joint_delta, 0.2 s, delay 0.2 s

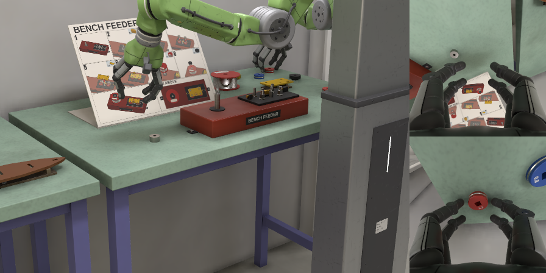R joints 16 20 18 57 158 91 49, 643 -341 23, 34 -2 -94, 5 100 0, 49, tips 18 -32 147, 18 32 147, -18 32 147, -18 -32 147. L joints 78 -50 78 83 157 129 -56, 241 480 145, 40 4 -91, 42 88 22, 44, tips 18 30 147, 18 -30 147, -18 -30 147, -18 30 146. Torso joints 800. Base. Camera -1091 1277 569, 75 -57 -33, -61 -79 0

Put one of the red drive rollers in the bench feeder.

R500500500500499500501481t500509500i500492500m500492500r500509500 L500500500500500500500501t500500500i500500500m500500500r500500500 B500500500
